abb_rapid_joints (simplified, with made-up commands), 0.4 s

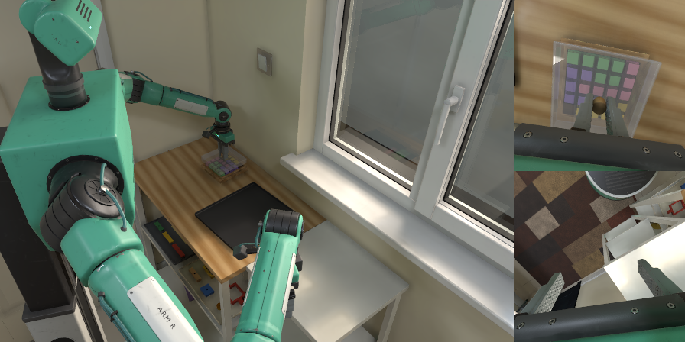R joints 48 56 -61 126 -112 96 -117, 440 -235 294, 0 0 -100, 0 100 0, 110. L joints 16 67 -38 73 73 -65 23, 465 664 77, -1 0 -100, -43 90 0, 19. Torso joints 851. Base. Camera 231 -841 1129, 20 77 -60, 97 -25 0
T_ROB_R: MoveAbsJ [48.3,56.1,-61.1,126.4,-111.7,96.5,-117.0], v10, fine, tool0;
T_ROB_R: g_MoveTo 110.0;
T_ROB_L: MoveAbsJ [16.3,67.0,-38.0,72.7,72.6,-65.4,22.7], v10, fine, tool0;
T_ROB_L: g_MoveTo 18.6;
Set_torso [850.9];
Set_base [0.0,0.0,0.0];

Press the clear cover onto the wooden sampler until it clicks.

T_ROB_L: MoveAbsJ [16.2,65.7,-38.3,71.1,71.9,-64.5,22.2], v40, fine, tool0;
T_ROB_L: g_MoveTo 8.8;
Set_base [0.0,-0.1,0.0];
